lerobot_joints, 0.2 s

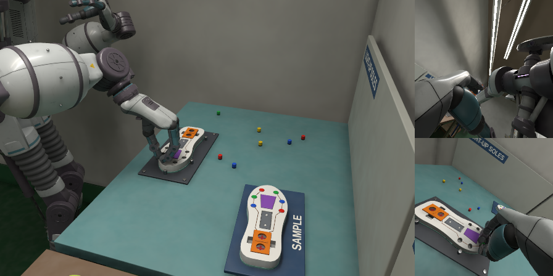R joints -11 65 -17 132 11 -73 80, 417 -390 49, 2 -1 -100, 89 -45 2, 0, tips 22 48 153, 34 71 154, 9 67 155. L joints -9 13 -6 133 127 -93 0, 163 39 345, -87 -49 1, -40 72 -57, 119, tips 21 13 152, 30 -130 154, 6 -130 154. Torso joints 569. Base. Camera 395 -1182 525, 16 86 -48, 99 -17 1
{"right_j1.pos": -10.8, "right_j2.pos": 64.9, "right_j3.pos": -16.5, "right_j4.pos": 132.1, "right_j5.pos": 10.8, "right_j6.pos": -73.1, "right_j7.pos": 79.6, "right_grip.pos": 0, "right_thumb_x.pos": 21.7, "right_thumb_y.pos": 48.2, "right_thumb_z.pos": 153.4, "right_index_x.pos": 33.7, "right_index_y.pos": 71.0, "right_index_z.pos": 154.3, "right_middle_x.pos": 9.2, "right_middle_y.pos": 66.7, "right_middle_z.pos": 154.6, "left_j1.pos": -8.6, "left_j2.pos": 13.3, "left_j3.pos": -6.1, "left_j4.pos": 133.2, "left_j5.pos": 126.7, "left_j6.pos": -93.0, "left_j7.pos": 0.3, "left_grip.pos": 100, "left_thumb_x.pos": 21.4, "left_thumb_y.pos": 13.5, "left_thumb_z.pos": 151.9, "left_index_x.pos": 29.9, "left_index_y.pos": -129.6, "left_index_z.pos": 153.6, "left_middle_x.pos": 5.8, "left_middle_y.pos": -130.1, "left_middle_z.pos": 154.5, "t1.pos": 568.9, "forward.pos": 0.0, "left.pos": 0.0, "turn_left.pos": 0.0}

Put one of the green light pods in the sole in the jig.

{"right_j1.pos": -10.8, "right_j2.pos": 64.9, "right_j3.pos": -16.5, "right_j4.pos": 132.1, "right_j5.pos": 10.8, "right_j6.pos": -73.1, "right_j7.pos": 79.6, "right_grip.pos": 0, "right_thumb_x.pos": 21.7, "right_thumb_y.pos": 47.2, "right_thumb_z.pos": 153.4, "right_index_x.pos": 33.7, "right_index_y.pos": 72.0, "right_index_z.pos": 154.3, "right_middle_x.pos": 9.2, "right_middle_y.pos": 67.7, "right_middle_z.pos": 154.6, "left_j1.pos": -8.6, "left_j2.pos": 13.3, "left_j3.pos": -6.1, "left_j4.pos": 133.2, "left_j5.pos": 126.7, "left_j6.pos": -93.0, "left_j7.pos": 0.3, "left_grip.pos": 100, "left_thumb_x.pos": 21.3, "left_thumb_y.pos": 13.5, "left_thumb_z.pos": 151.9, "left_index_x.pos": 29.9, "left_index_y.pos": -129.5, "left_index_z.pos": 153.6, "left_middle_x.pos": 5.7, "left_middle_y.pos": -130.0, "left_middle_z.pos": 154.5, "t1.pos": 568.9, "forward.pos": -0.1, "left.pos": 0.0, "turn_left.pos": 0.0}
